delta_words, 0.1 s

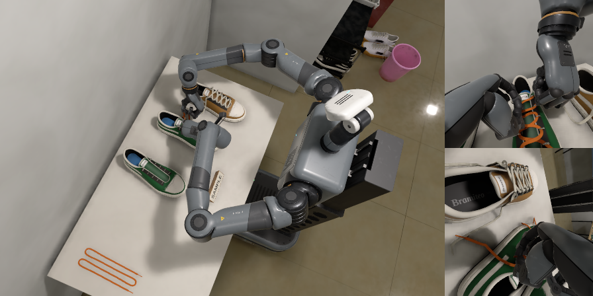R -3 1354 640, -47 80 -38, 88 40 -25, 0, tips 17 40 107, 24 49 108, 6 44 72, -13 40 64. L 17 1331 573, -1 93 38, 98 9 -19, 0, tips 17 -40 107, 24 -50 109, 6 -45 64, -14 -43 56. Base. Camera 1452, 10 93 34, 99 -11 0

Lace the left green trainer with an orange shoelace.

R left 5 up 8 away 5 ccw 10 tipleft 11t501504498i500496497m500500497r500500497 L right 13 up 5 near 4 tipaway 5 ccw 6 tipright 4t501496498i500504498m500500500r500500500 B500500500
